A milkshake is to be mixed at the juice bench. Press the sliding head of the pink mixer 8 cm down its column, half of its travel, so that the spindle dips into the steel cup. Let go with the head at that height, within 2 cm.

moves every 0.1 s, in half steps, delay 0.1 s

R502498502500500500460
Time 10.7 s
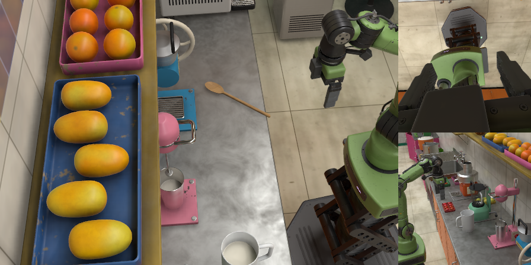C555 R575783478500600500479500598094e635750483

R484500497499500506460
R455502490499502516460
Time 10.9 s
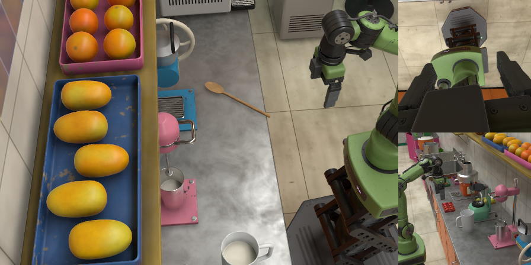C555 R575783478500600500479500598094e635750483

R435502484496504522500
R427502482496502524460
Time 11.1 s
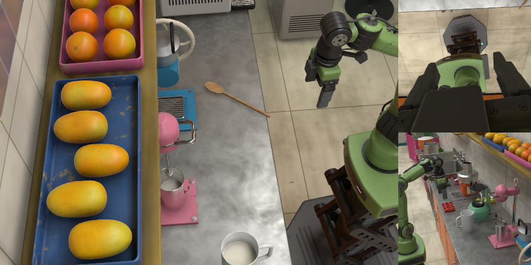C555 R569783476493600499480499598077e633750482

R425502483496502526460
R425502485498502526460
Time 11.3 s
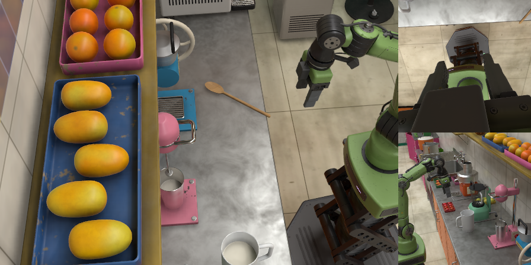C555 R561784474484599498481499598048e631750480

R427504488498504526460
R429504488496504524500
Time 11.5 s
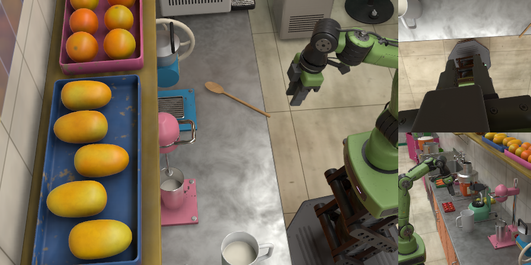C555 R553784472475597497482498598020e627751477

R431504488496502524500
R421504485498502528500e476506522
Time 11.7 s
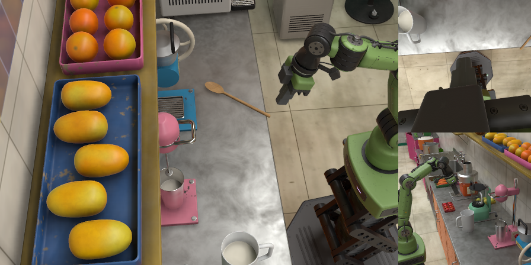C555 R545785471467594496484498599000e623752478

R411502482495504532500
R402504477493504536500
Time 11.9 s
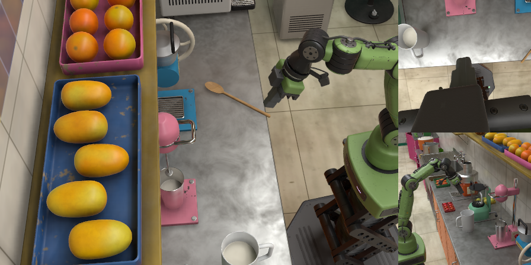C555 R536786469457590496485497599000e619752480

R390506476495504540500
R386508476494504542500
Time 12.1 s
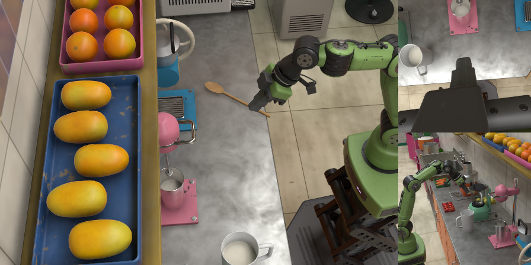C555 R524787467446584495488498599000e616753482

R386510476494502542500
R387512480493502539500
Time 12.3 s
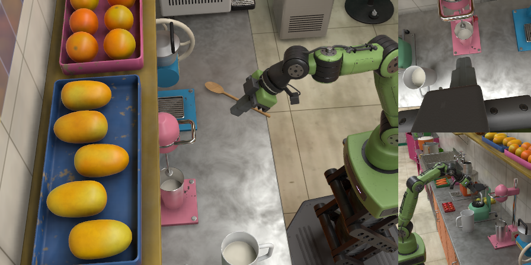C555 R512788465434575495490498599000e612755484

R389516482493504539500
R407514486495504536500
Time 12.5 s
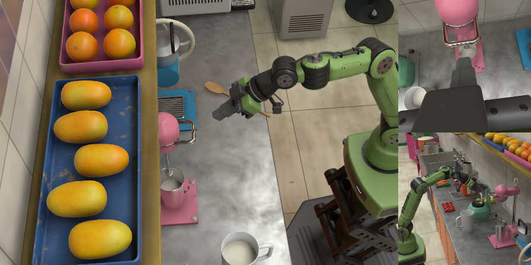C555 R499790464424565494491499600000e606758485

R431512488496502528500
R462506493496500518500
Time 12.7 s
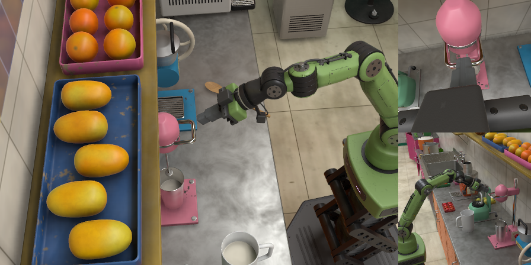C555 R489792463417555495493499600000e600761485

R488500495
hold
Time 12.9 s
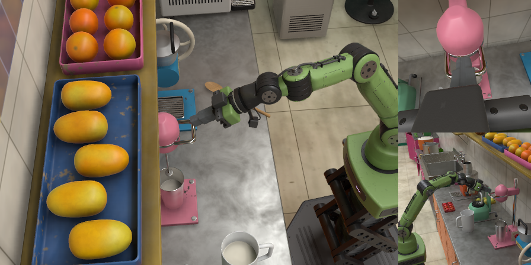C555 R486793462414551495493500600000e597762485

hold
hold
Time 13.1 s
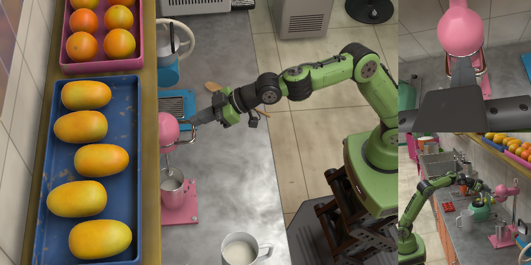C555 R486793462414551494493500600000e597762485

hold
hold
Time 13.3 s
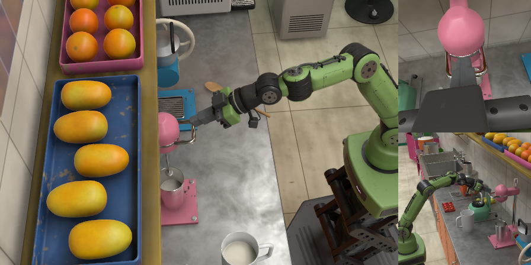C555 R486793462414551494493500600000e597762485

R504496500
hold
hold
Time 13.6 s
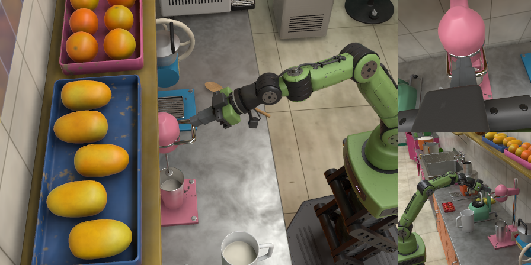C555 R486793462414551494493500600000e597762485

hold
R494506501500500504500
R486516499499502508500
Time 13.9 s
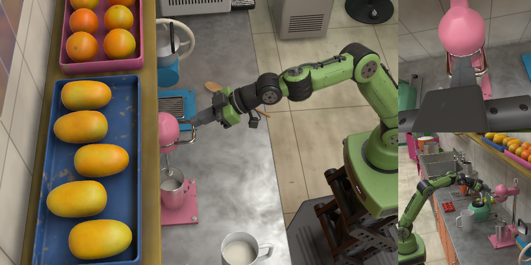C555 R486793462414551494493500600000e597762485

R484524499499502510500
R488526499499502510500
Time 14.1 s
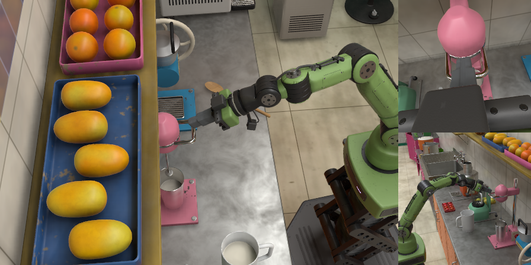C555 R484795461413548494494500600000e596763485

R494528501
R500530502500500504500
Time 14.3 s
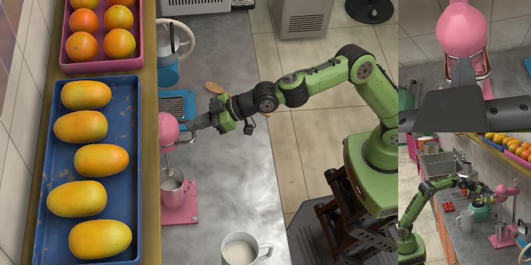C555 R483798461411545495494500600000e595764486

R502540502e487510513
R502552502
